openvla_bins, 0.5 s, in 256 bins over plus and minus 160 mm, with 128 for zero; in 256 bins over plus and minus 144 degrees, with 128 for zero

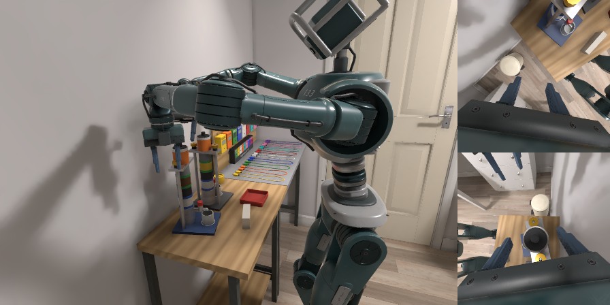R -185 -55 967, -4 96 -28, -99 0 14, 90. L -180 42 771, 6 95 31, 97 -13 23, 50. Base. Camera 608, -5 -95 -31

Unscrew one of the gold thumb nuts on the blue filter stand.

131 176 142 128 128 128 197 128 128 128 128 128 128 117 128 128 128
